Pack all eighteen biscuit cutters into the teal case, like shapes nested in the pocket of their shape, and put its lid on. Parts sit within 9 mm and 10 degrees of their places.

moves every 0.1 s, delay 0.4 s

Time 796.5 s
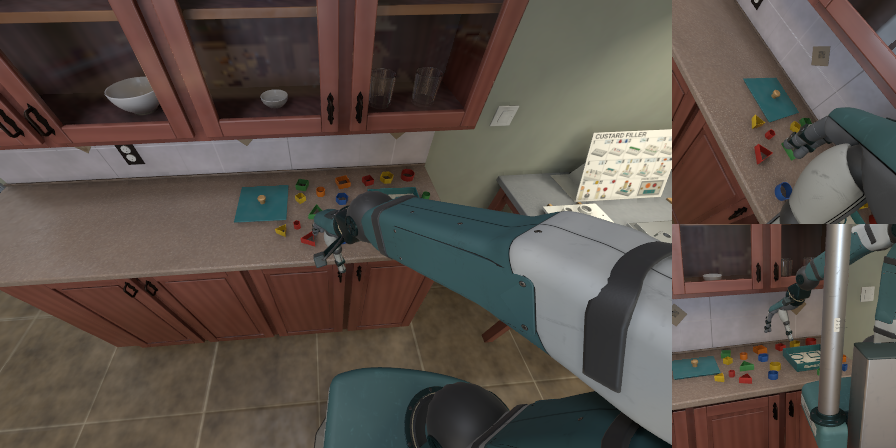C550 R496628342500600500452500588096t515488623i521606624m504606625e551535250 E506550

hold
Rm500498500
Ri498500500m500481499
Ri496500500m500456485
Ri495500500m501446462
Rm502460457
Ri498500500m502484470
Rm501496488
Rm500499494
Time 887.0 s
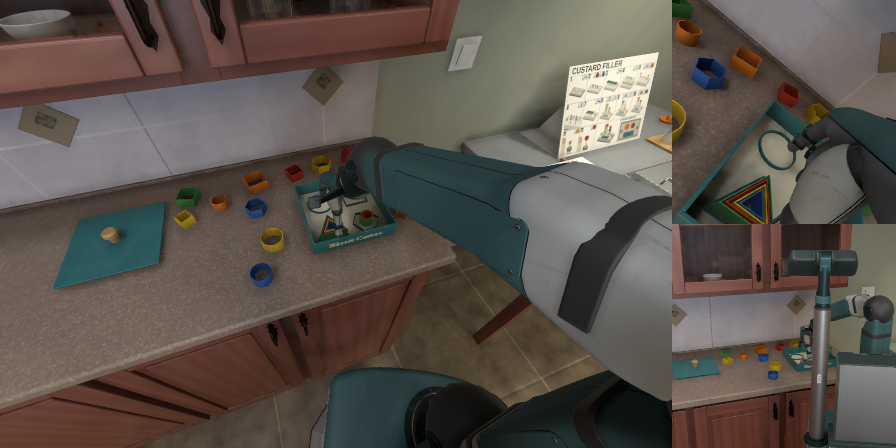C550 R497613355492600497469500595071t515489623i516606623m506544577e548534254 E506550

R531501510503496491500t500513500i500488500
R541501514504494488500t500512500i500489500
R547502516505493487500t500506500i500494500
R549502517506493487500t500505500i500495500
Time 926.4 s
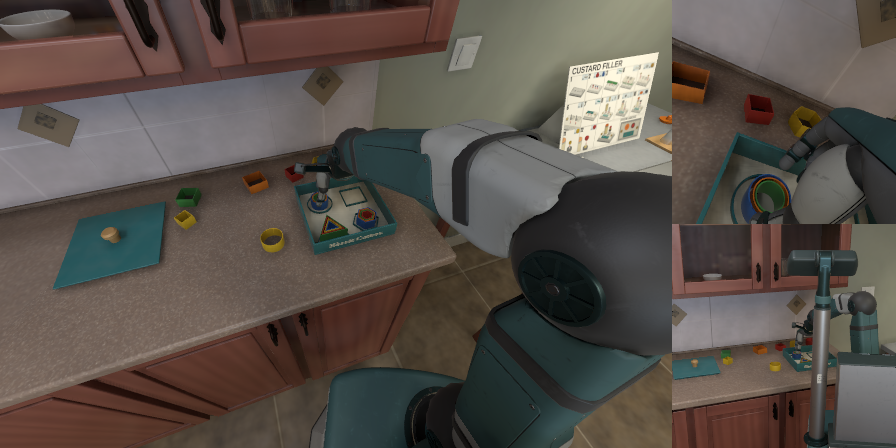C550 R489618378474597498493500600032t515514625i515580626m506543574e539536275 E506550

R481501480502484492500i500501500
R481500479502483492500
R481500479503483493500
R481500479503483493500
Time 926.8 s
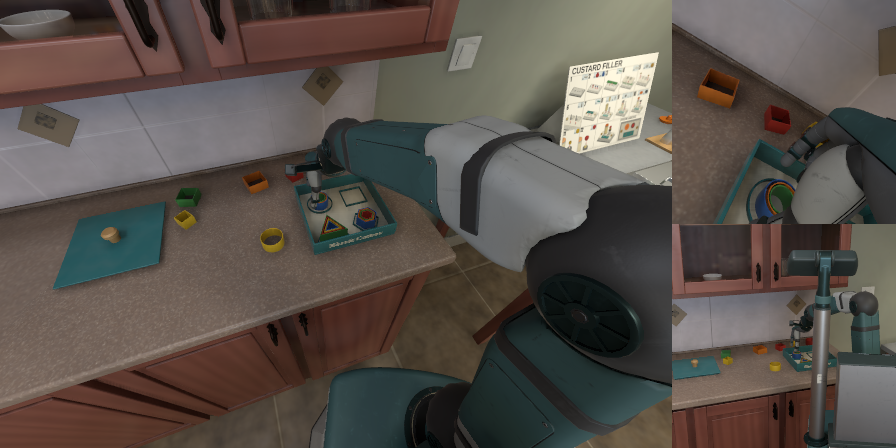C550 R484614372483598497478499597040t515509625i515584626m506543574e540535272 E506550

R480500479503483493500
R480501479504483494500
R481501479505484494500
R482500478505483494500
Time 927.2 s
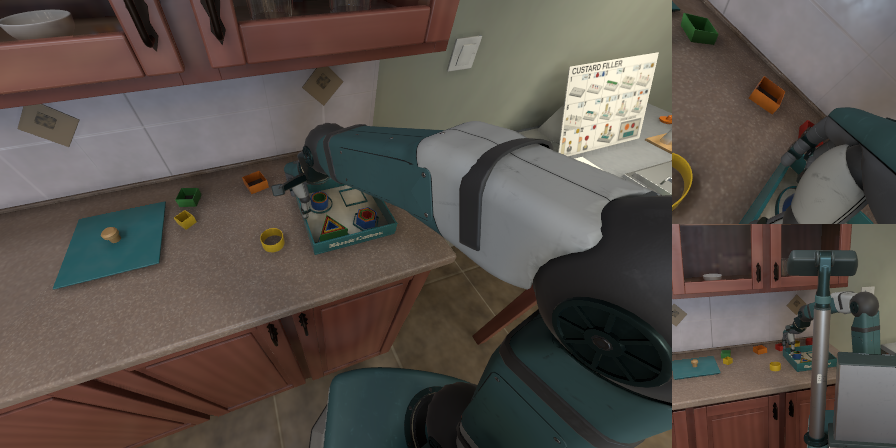C550 R477614364495600498454499589041t515508625i515585626m506543574e540535269 E506550

R482500479505484495500
R483500480505485496500
R485501482504487496500
R489505487503491497500
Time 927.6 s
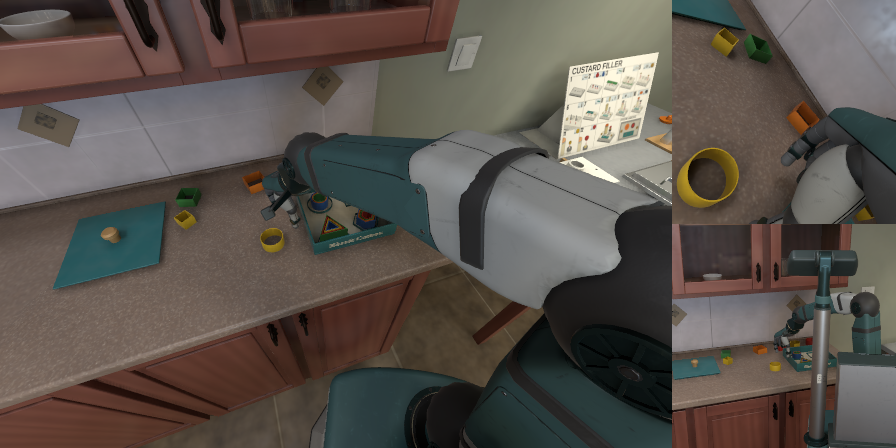C550 R470615356505600505433500574041t515508625i515585626m506543574e540535267 E506550

R493508492502495499500
R496506496
R498502498500499500500
hold
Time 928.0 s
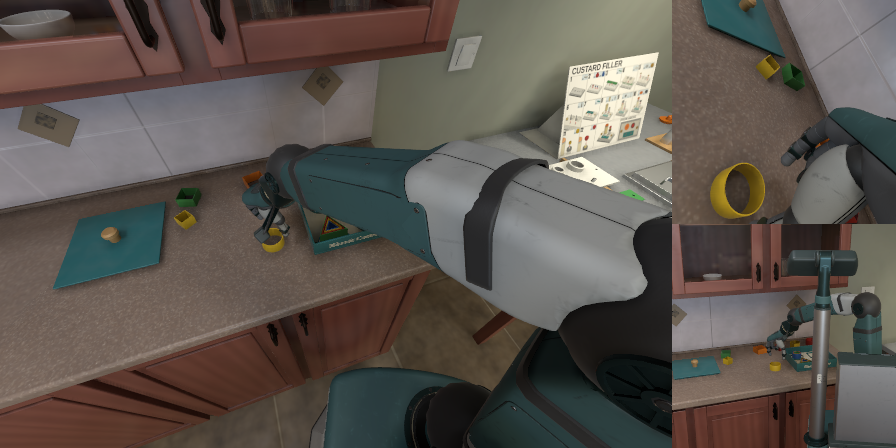C550 R464615349509599513419500559041t515508625i515585626m506543574e541534265 E506550

hold
R500508500
R500516500t500505500i500496500
R500519500t500511500i500490500
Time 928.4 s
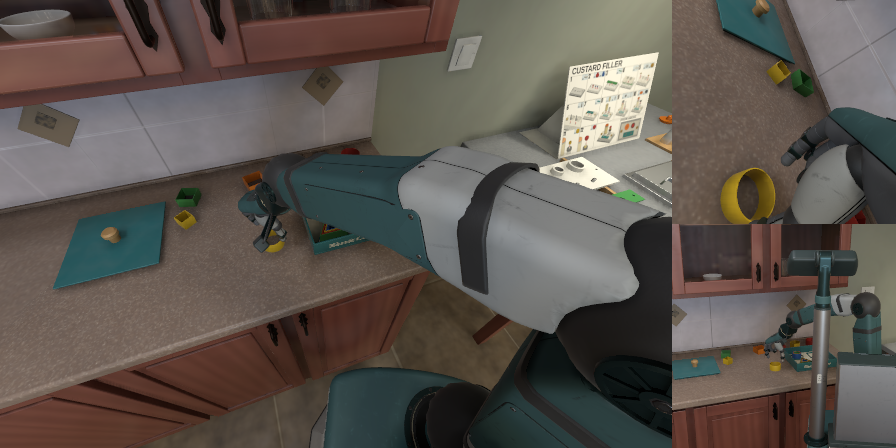C550 R463617347510598515417500556041t515508625i515585626m506543574e540535265 E506550

R501517500t500501500i500499500
R501511500t500502500i500499500m500500499
Ri500496500
Rm500500499
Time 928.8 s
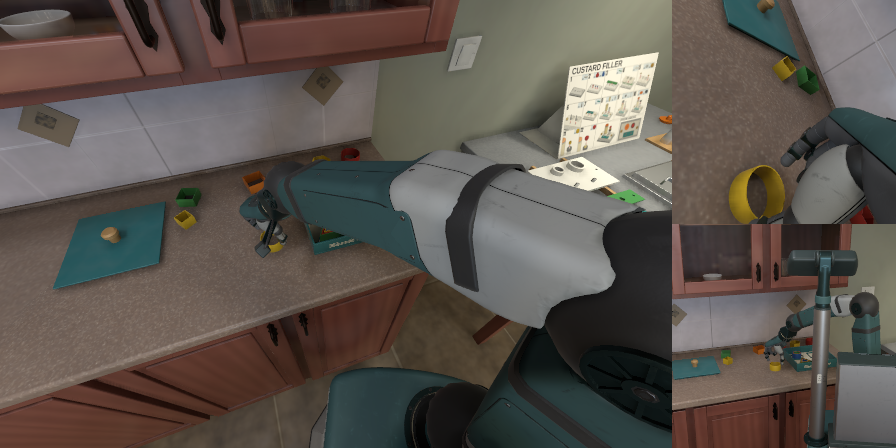C550 R463621347510598515417500556037t515511625i515583626m506543574e540535266 E506550

Rm500500499
R500498500t500503499m500500498
R500490500
R500480500
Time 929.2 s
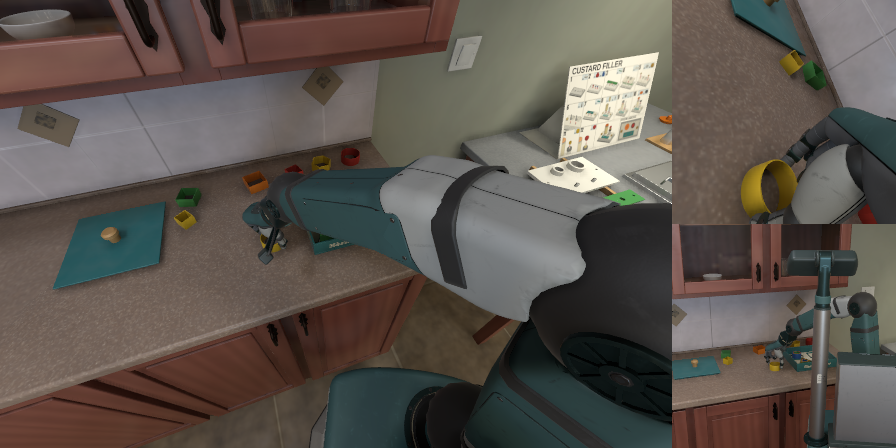C550 R463625347510598515417500556032t515514625i515578626m506543573e538535268 E506550

R501473501t500502500
R503472503500501500500
R509479510500503500500
R515489518499506500500
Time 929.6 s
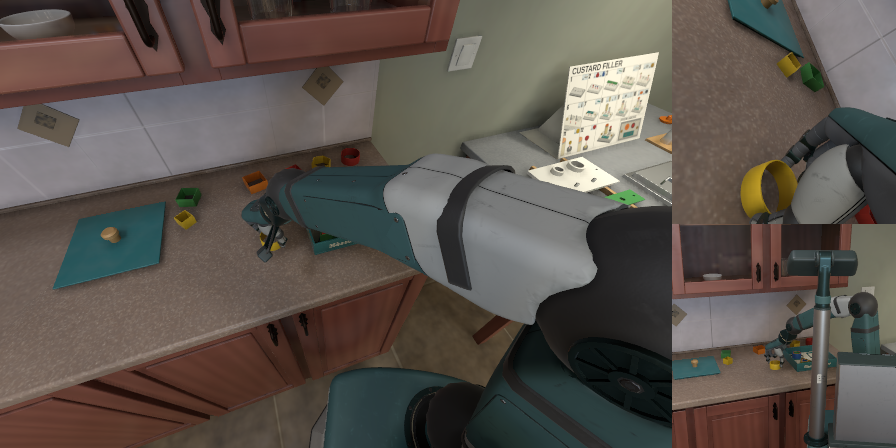C550 R463624347510598515417500556032t515514624i515578626m506543571e539535267 E506550

R522496527500508500500
R529499534500510500500
R532501537500511500500
R533502538500511499500
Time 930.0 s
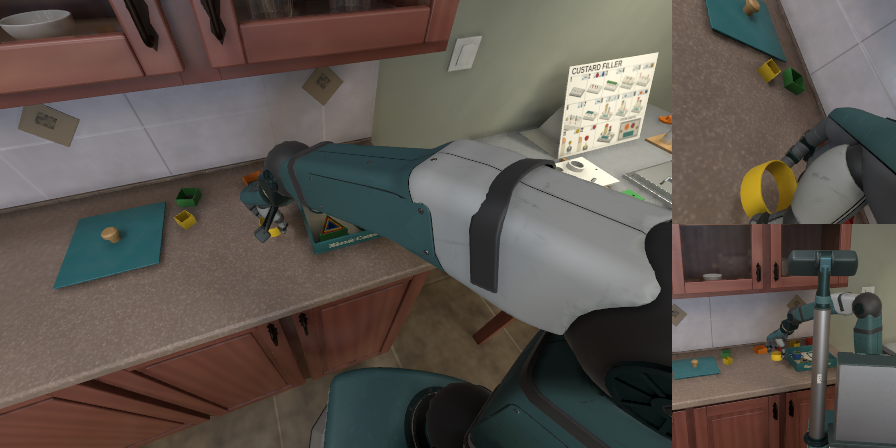C550 R465613350510598514419500559032t515514624i515578626m506543571e541534265 E506550

R532501537501510499500
R530501533501509500500
R524500526501507500500
R518500520500505499500
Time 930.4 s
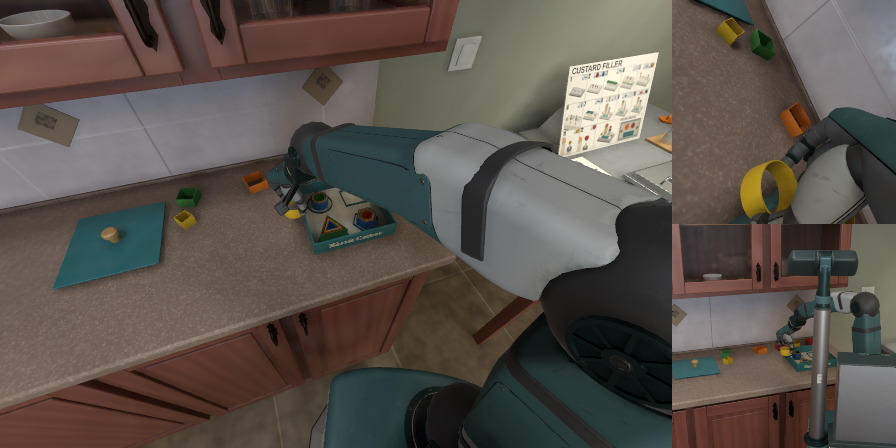C550 R477612364512599512429500570032t515514624i515578626m506543571e540535268 E506550

R511500511
hold
R502500501501500500500
hold
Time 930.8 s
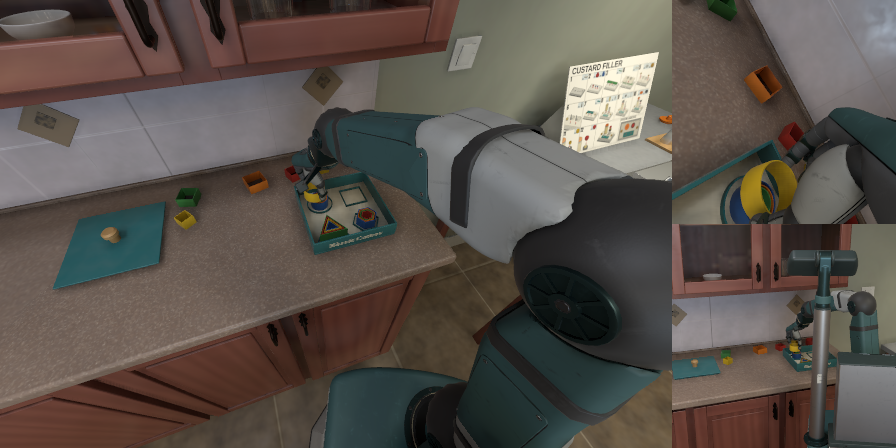C550 R487612376513599511437500578032t515514624i515578626m506543571e539536273 E506550

hold
R500506501
R499512501
R499514501500499500500
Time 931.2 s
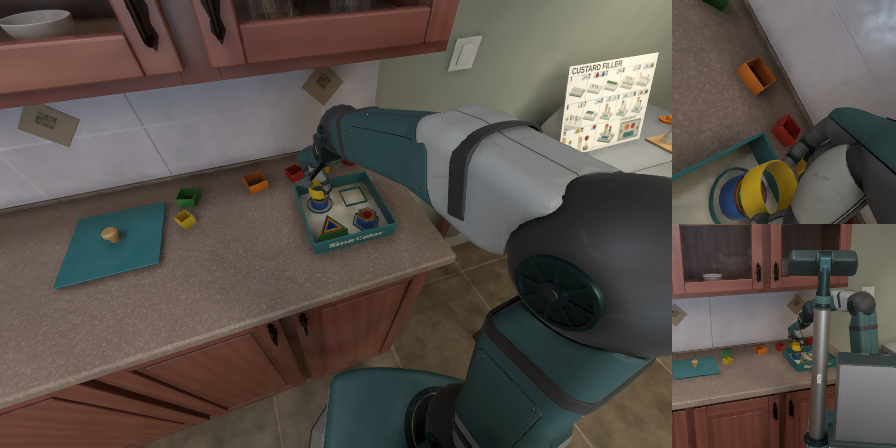C550 R489613378514598511438500579032t515514624i515578626m506543571e539536275 E506550

R500512500
R500512500
R500513500
R500513499500499500500
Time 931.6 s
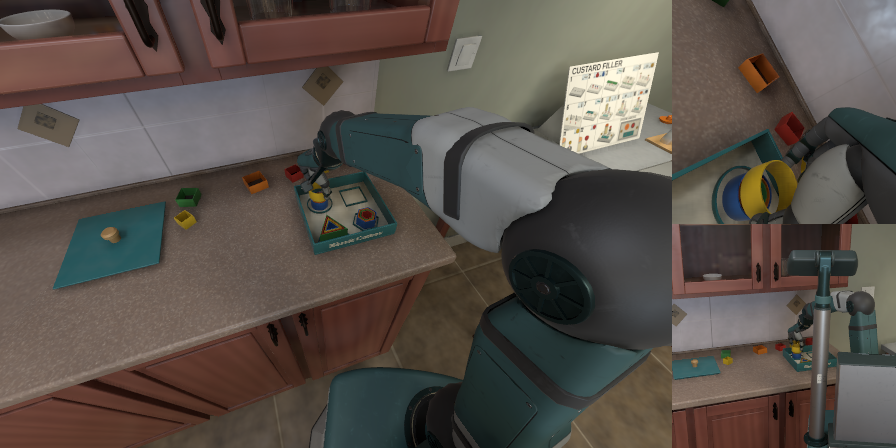C550 R489616378514598511438500579032t515514624i515578626m506543571e538536276 E506550

R501512499t500502500
R501507500t500501500i500499500
R500502500500500500500t500499500i500501500
R500500500t500497500i500504500
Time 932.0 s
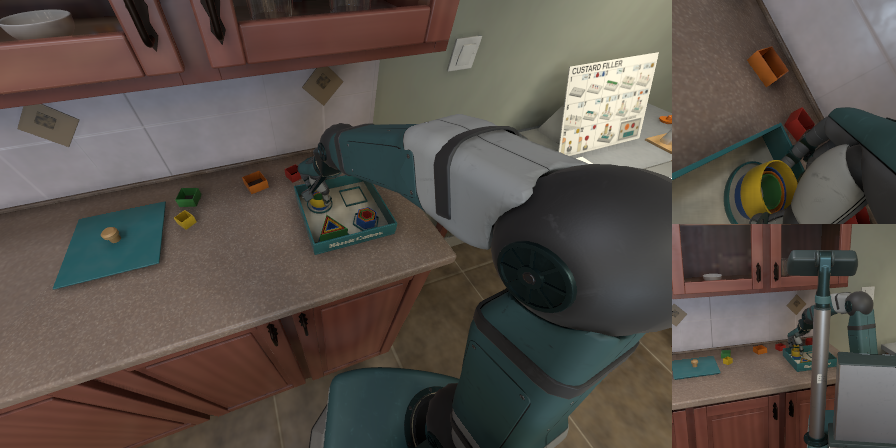C550 R489621378514598511438500578032t515514624i515578626m506543571e537536277 E506550

Rt500496500i500505500
Ri500505500
Rt500499500i500502500m500500502
Rt500501500
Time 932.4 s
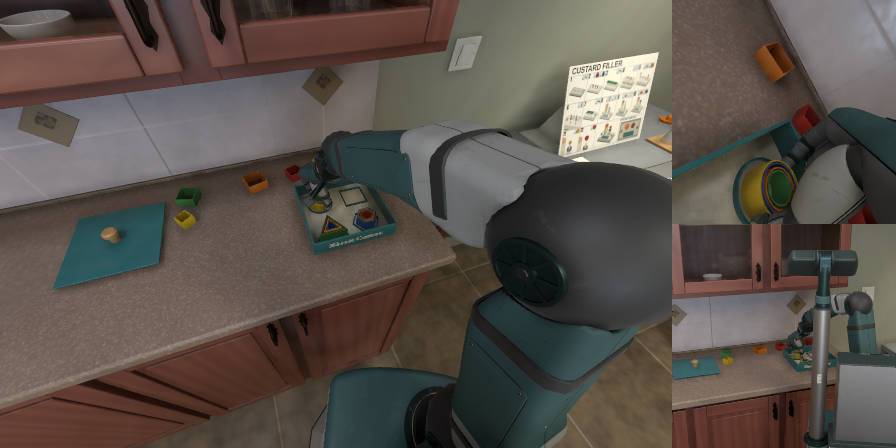C550 R489624378514598511437500578033t515513624i515579626m506543571e537537278 E506550

Rm500500502
hold
Rm500500501
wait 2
R500489500i500499499
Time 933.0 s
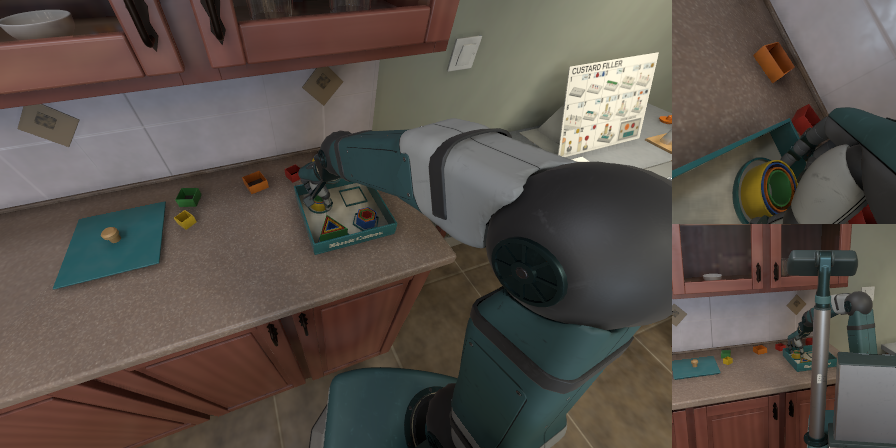C550 R489624378514598511437500578037t515511624i514584626m506543574e537537278 E506550

R500478501t500497500i500502499
R500475508499502501500
R501480519498505502500
R501490534497509504500i501501500
R501497545497513506500
R501501553497515507500
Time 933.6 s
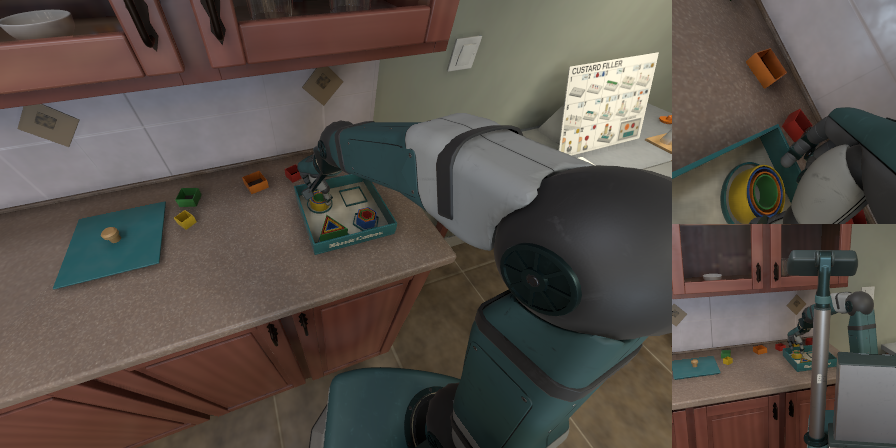C550 R489618379514598511438500578039t515510624i515584625m506543574e538536277 E506550

R501502555497515507500
R502501552497514507500
R502502546498512506500
R502505532500508504500
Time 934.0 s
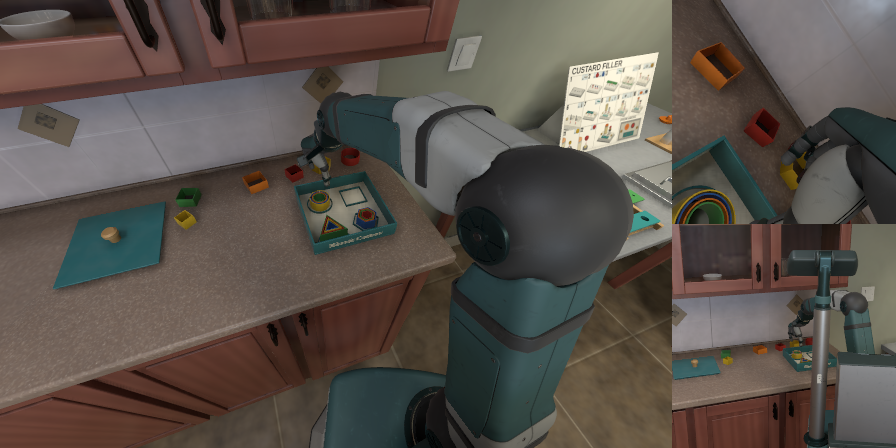C550 R489614394509599505450500587041t515508624i515586625m506543574e535539286 E506550

R501508519501505503500
R501505508
R501502503
R501500500500500500500
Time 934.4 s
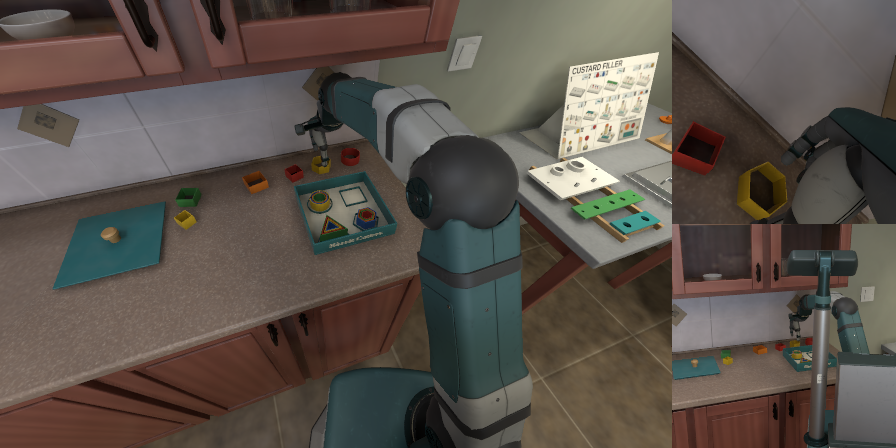C550 R489615414500600499468501595041t515508624i515586625m506543574e530548304 E506550

hold
R500500500
R500501500
R499507500501498499500
R499514501501496497500t501506500i500493500
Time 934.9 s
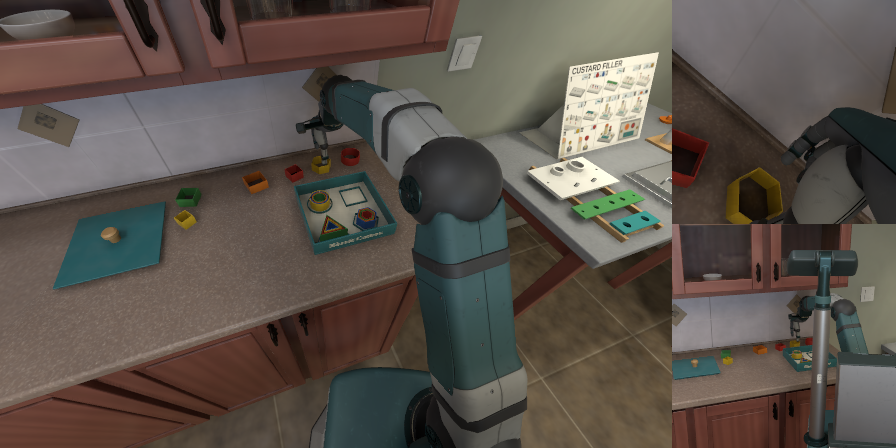C550 R489617417498600499471500596041t515508624i515586625m506543574e530551308 E506550

R499518501501496498500t501502500i500497500
R500518500t500502500i500497500m500500499
R500511499t500504500i500495500m500501500
R500504500500500500500
Rt500504500i500495500m500500501
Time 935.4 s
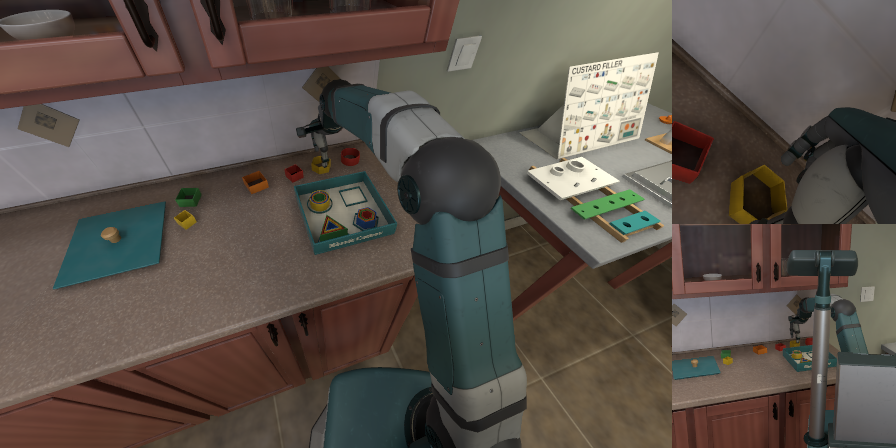C550 R489620418500600500468500595039t515509624i515584625m506543574e529552309 E506550

Rt500501500i500499500
R500498500i500499500m500500499
R500488500500499499500m500500498
R500477499500497498500t500502500i500498500m500500497
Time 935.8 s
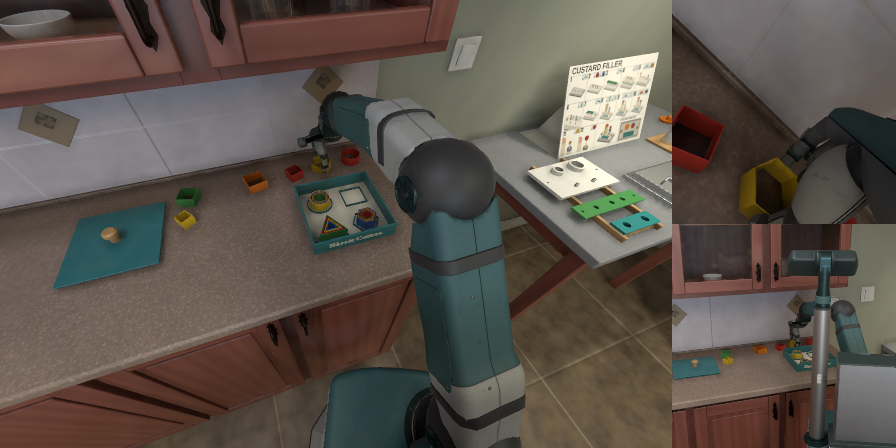C550 R489625418501600501466500594033t515513624i515578625m506544574e529552310 E506550

R501471496501497498500
R504471492501497498500
R510480482
R516492470500500499500i500498500
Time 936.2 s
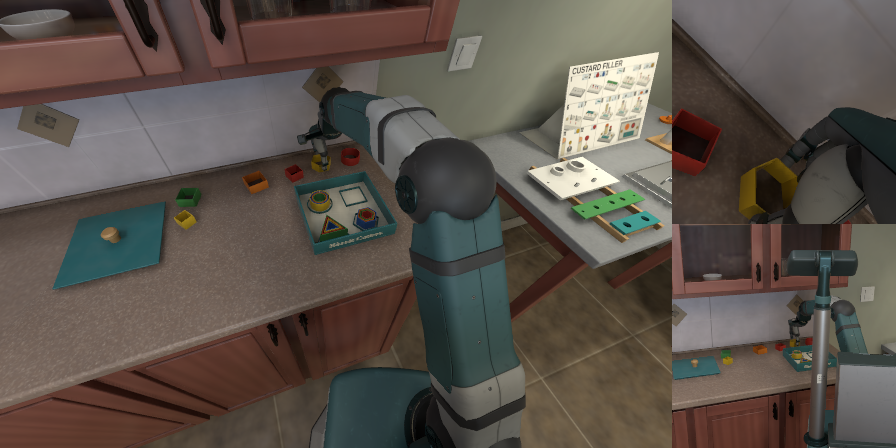C550 R489622418502600501465500594033t515513624i515578625m506544573e529552309 E506550

R522499460500501500500
R526500454500502500500
R527500451499502500500
R527500451499502500500
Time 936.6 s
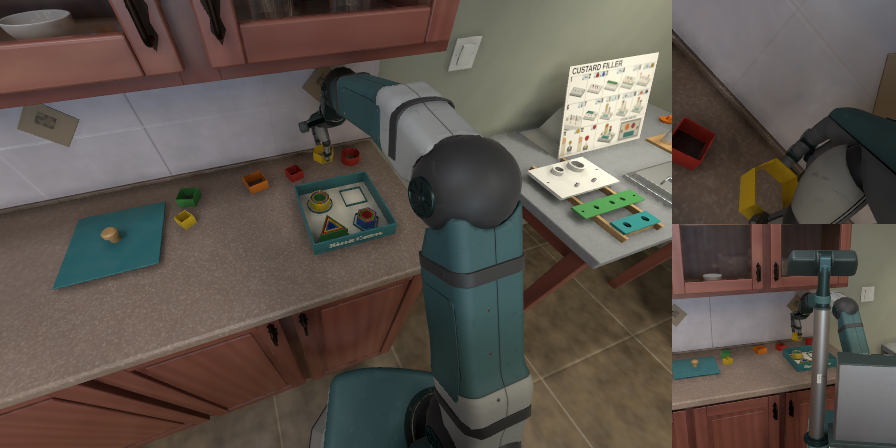C550 R492612412504600502462500593032t515513624i515578625m506544571e531548304 E506550

R527501452499503500500
R527501452499503500500
R526501454499503499500
R525500457499503499500
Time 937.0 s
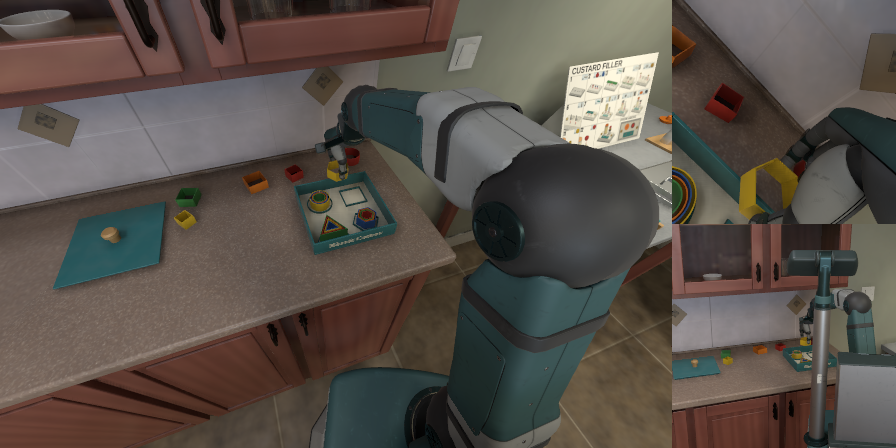C550 R502612392504600503465499594032t515513624i515578625m506544571e538539286 E506550

R520500466
R514500476499502499500
R508501488
hold
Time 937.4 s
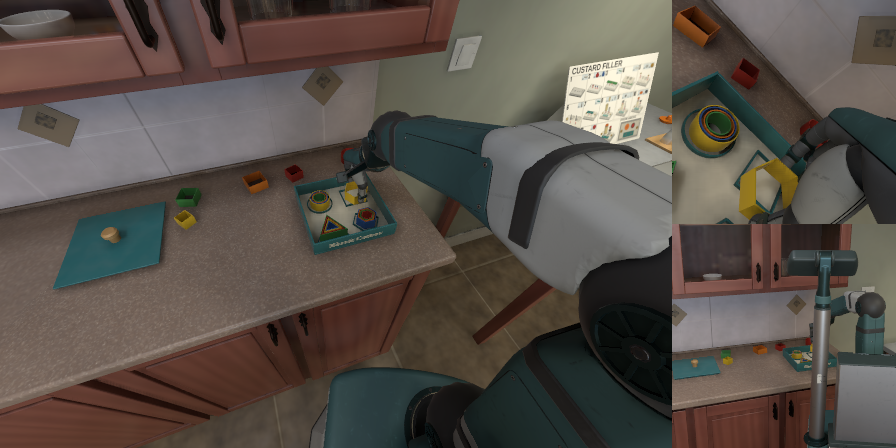C550 R512612375504600503468498595032t515513624i515578625m506544571e544534265 E506550

R501500500499500500500
hold
R500500500
R500506500
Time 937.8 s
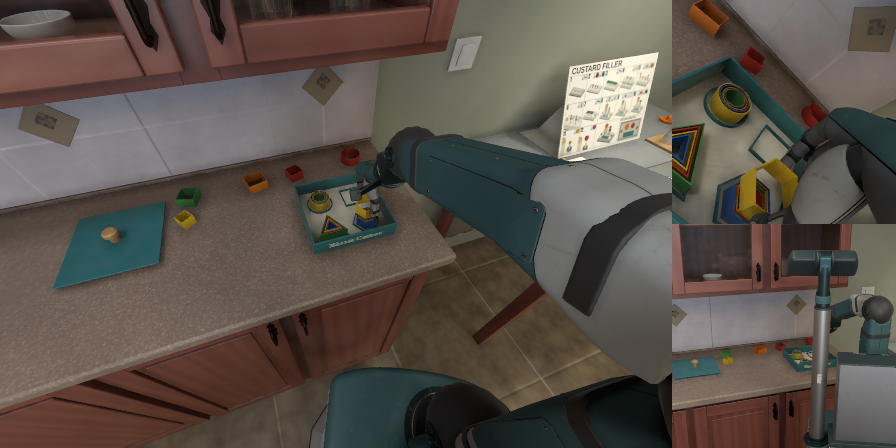C550 R518613363505600502470499595032t515513624i515578625m506544571e547534253 E506550

R499512500
R499513500
R500511500
R500511500
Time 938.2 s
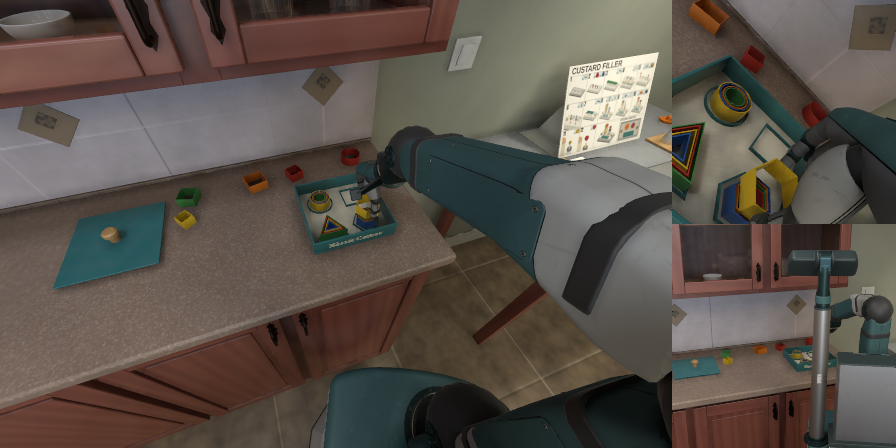C550 R518613363505600502470500596032t515513624i515578625m506544571e547534254 E506550

R500512500
R500512500
R500511500
Rt500501500i500499500
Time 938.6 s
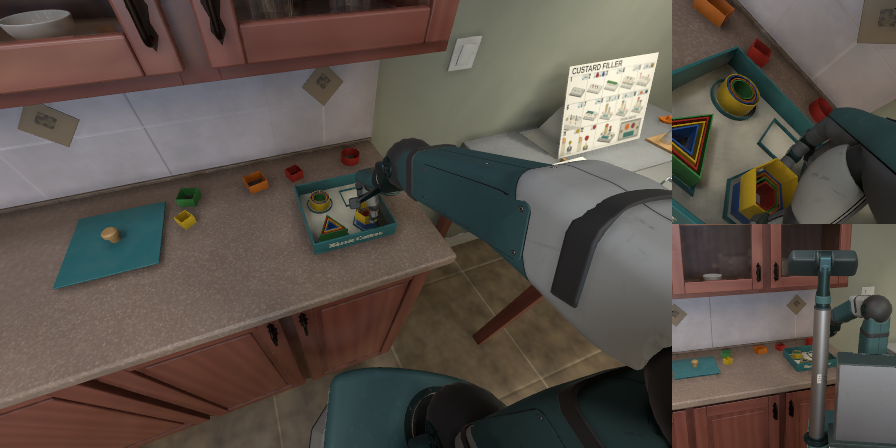C550 R518618363505600502470500596032t515513624i515578625m506544571e547534255 E506550

R500502500t500499500i500501500
Rt500496500i500503500
Ri500503500
Rt500498500i500504500
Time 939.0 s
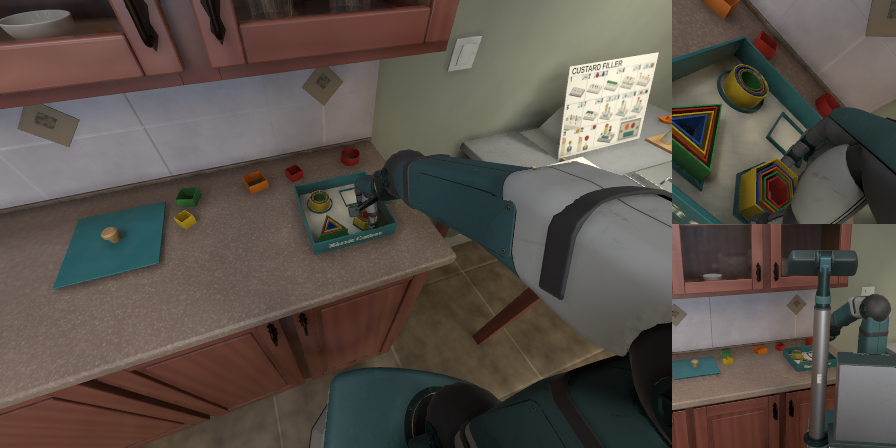C550 R518623363505600502470500596032t515513624i515578625m506544571e546534257 E506550

Rm500500502
Rt500501500
Rm500500502
hold
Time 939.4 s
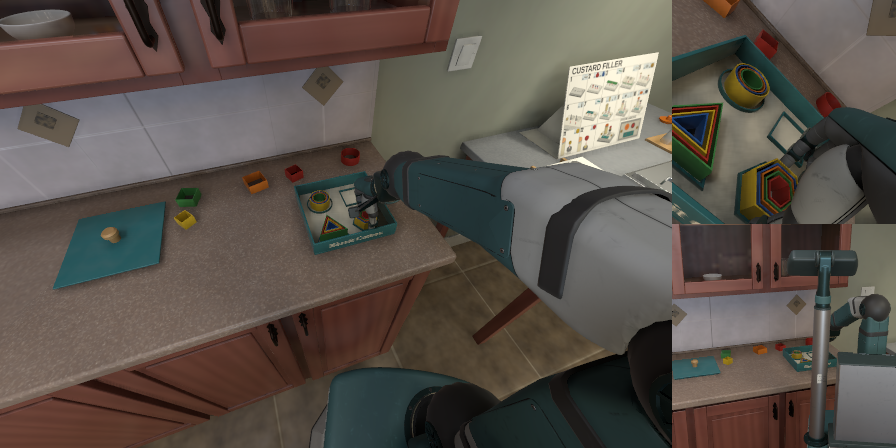C550 R518623363505600502470500596037t515510624i515581625m506544571e546534258 E506550

Rm500500501
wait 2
R500489500
R500478502t500494500i500506500
R499477509500499499500
R498483520500498498500i500504500
R496492535501496497500
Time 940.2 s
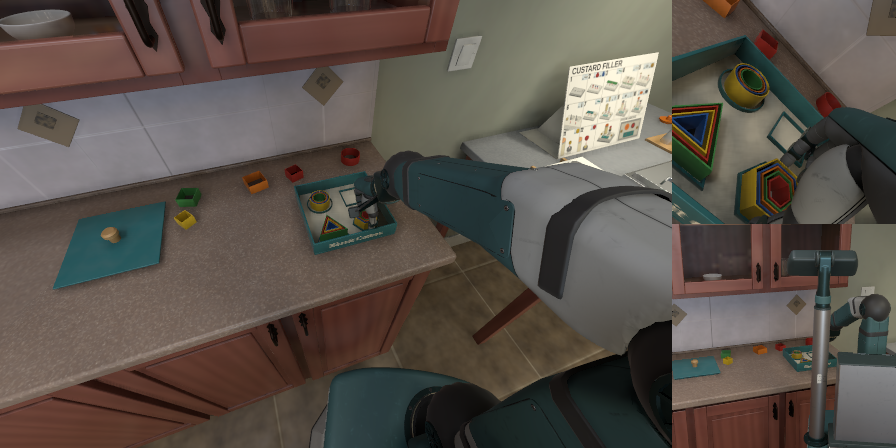C550 R518623363505600502470500596037t515511624i515583625m506544574e546534258 E506550

R494498546502495496500
R494501552502494495500
R494501555502494495500
R493501555503494495500
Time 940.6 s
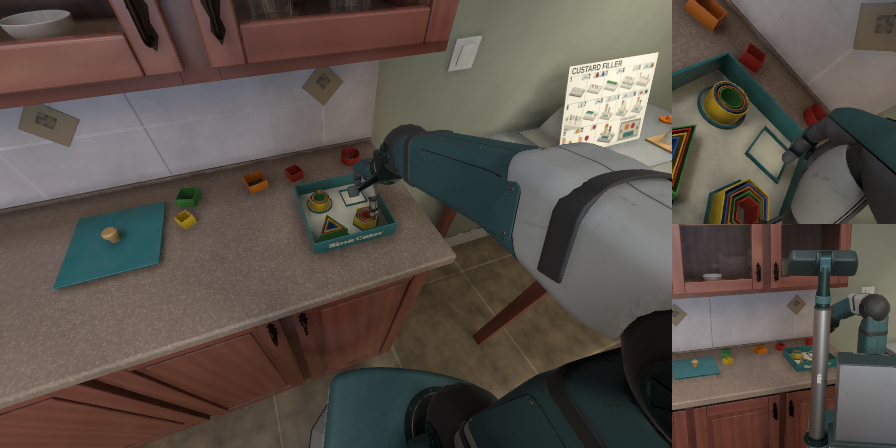C550 R517614369507600502468500595045t515505624i515588625m506544574e546534259 E506550

R493501555503494495500
R494501555503494496500
R494501555504494496500
R494501551504495496500
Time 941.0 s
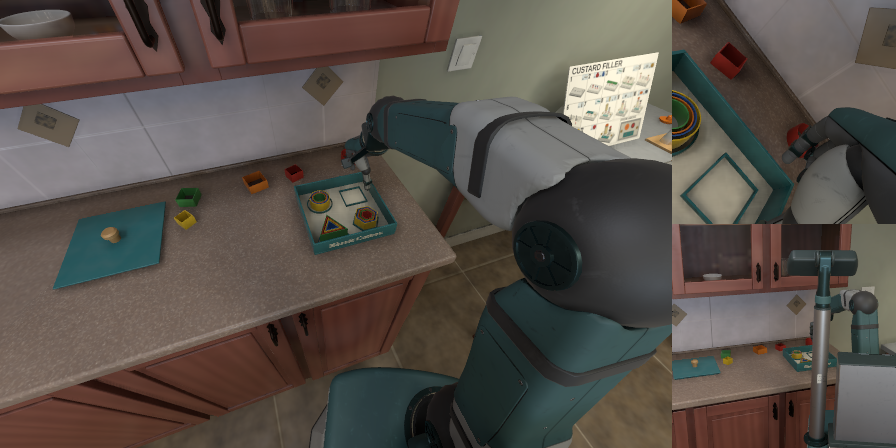C550 R514614392513599505460501592046t515505624i515588625m506544574e541536279 E506550

R495501545503495496500
R496505532
R498508519502498499500
R499505508
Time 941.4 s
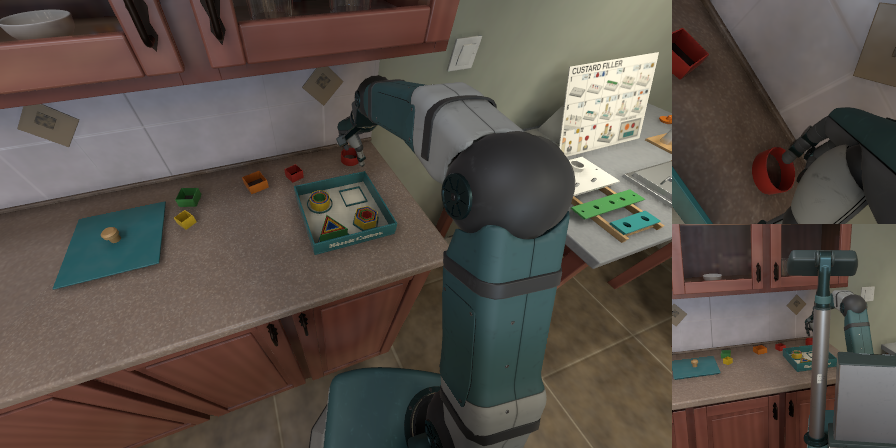C550 R512615415519598510452501588046t515505624i515588625m506544574e537544299 E506550

hold
hold
hold
R501508500
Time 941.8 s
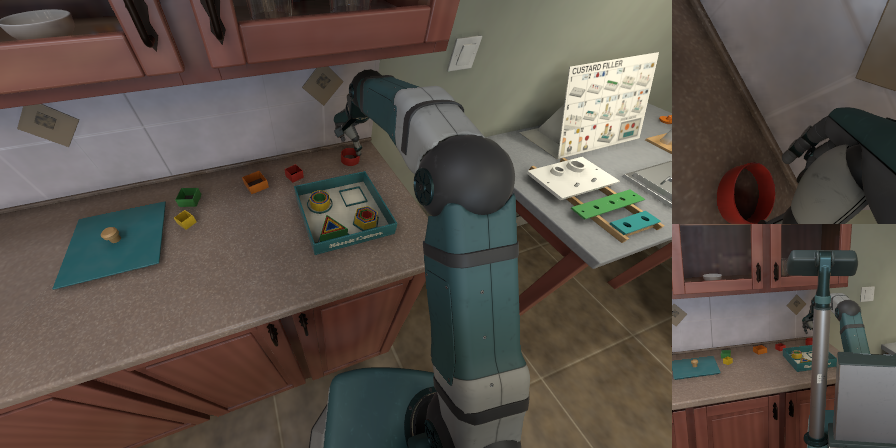C550 R510617427522597512449501586046t515505624i515588625m506544574e535553312 E506550

R501516500t500506500i500494500
R500519500t500502500i500499500
R500517500t500502500i500498500m500500499
R500511499t500504500i500495500m500500501
Ri500495500m500500501
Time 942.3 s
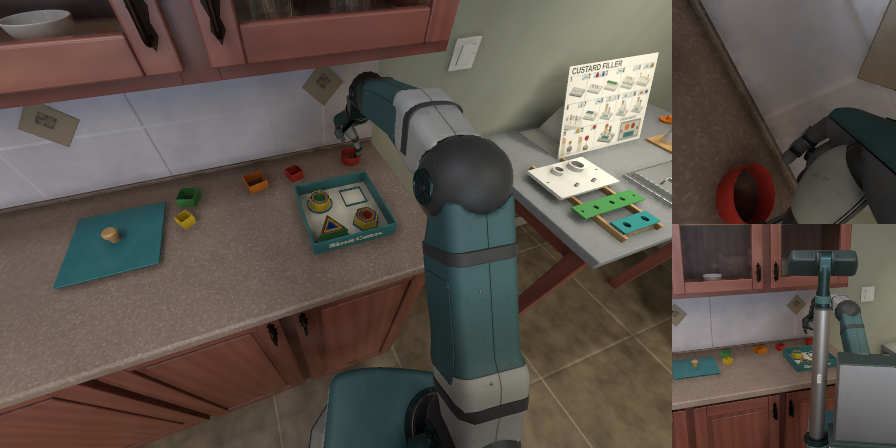C550 R510618428522597513449500586046t515505624i515588625m506544574e535553312 E506550

Rt500504500i500495500
Rt499500500i500499500
R500498500t500501500i500498500m500500498
R500490500m500500497
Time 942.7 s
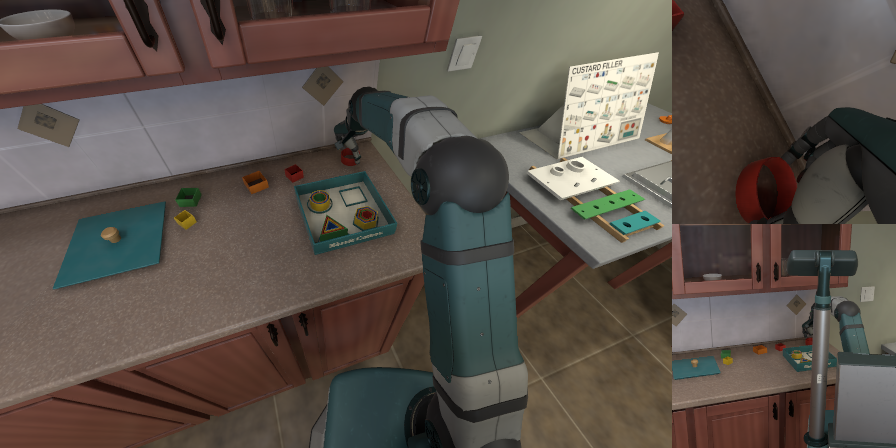C550 R510625427522597513449500586040t515509624i515584626m506544574e535554313 E506550

R500480500t501502500
R500472498
R498471495500499500500m500500499
R494479486500498500500t500502500
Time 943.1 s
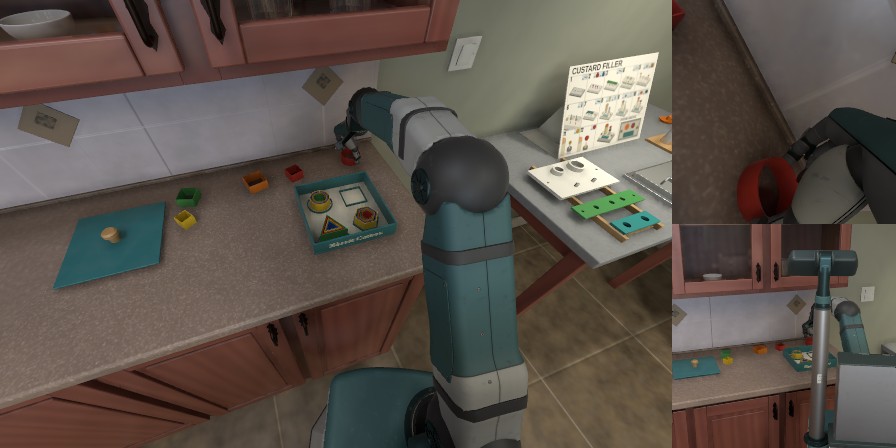C550 R510625427522597513449500586037t515510624i515582626m506544575e535554313 E506550

R490490476500497500500
R486496465500496500500
R482499457500495500500
R480501453500494500500
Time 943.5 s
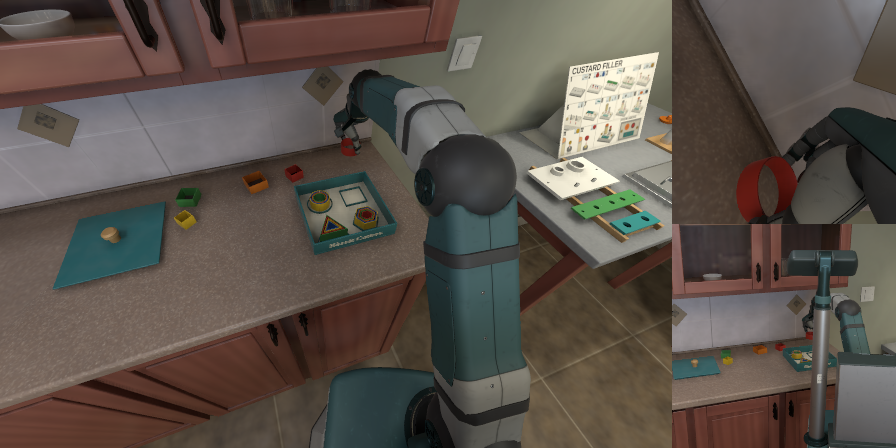C550 R510614426522597513448500586037t515510624i515581626m506544572e535552311 E506550

R479501452499494500500
R479500453499494500500
R479500453499493500500
R479501455499493500500
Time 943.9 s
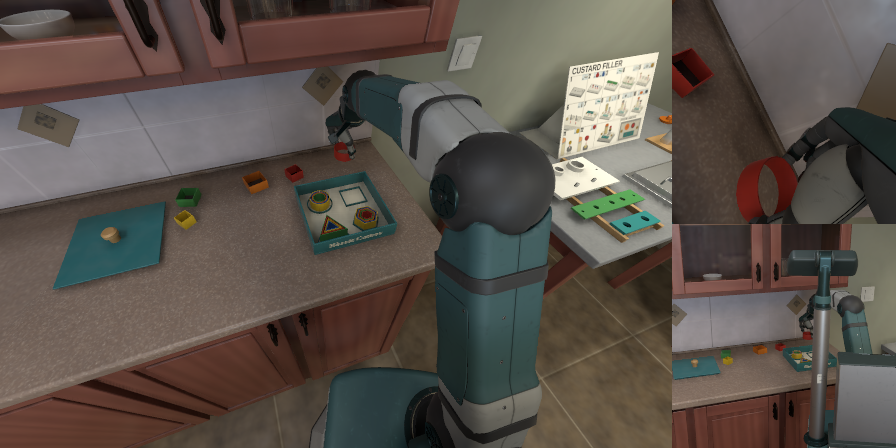C550 R504612413522596515444500583037t515510624i515581626m506544571e535545299 E506550

R481501459499494500500
R485501468499495500500
R488500477499496500500
R492500487
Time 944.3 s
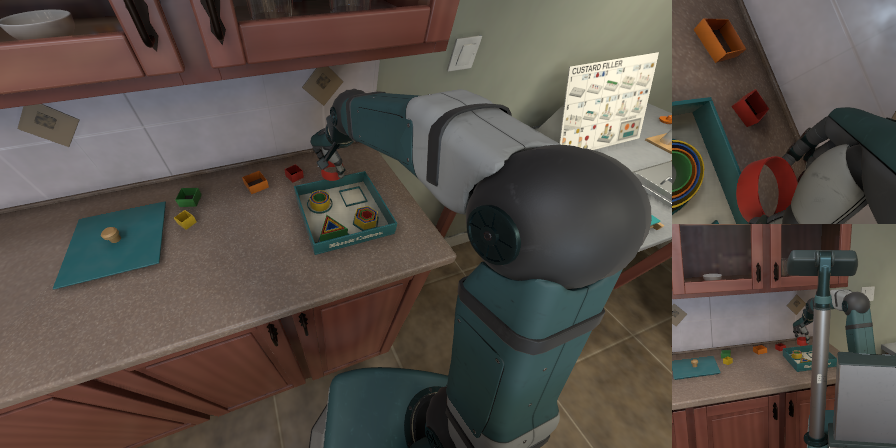C550 R496612393520596517436500577037t515510624i515581626m506544571e537538284 E506550

hold
hold
hold
hold
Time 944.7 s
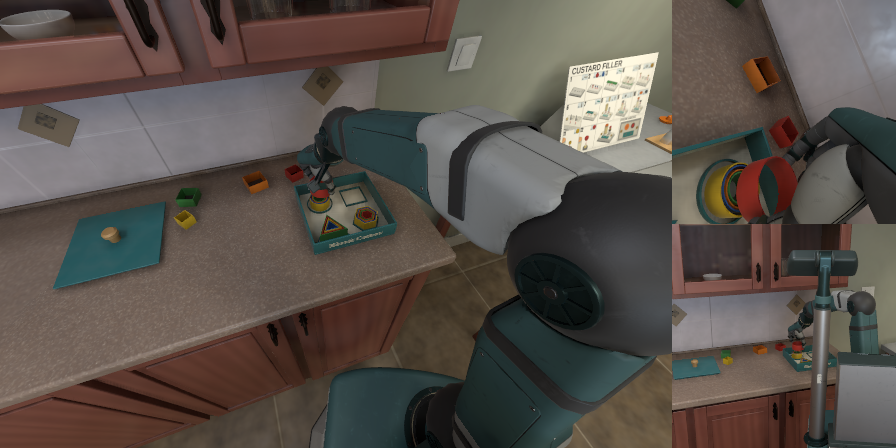C550 R490612379519596519430500571037t515510624i515581626m506544571e539536274 E506550

R500506500
R500513501
R500514501
R500511500
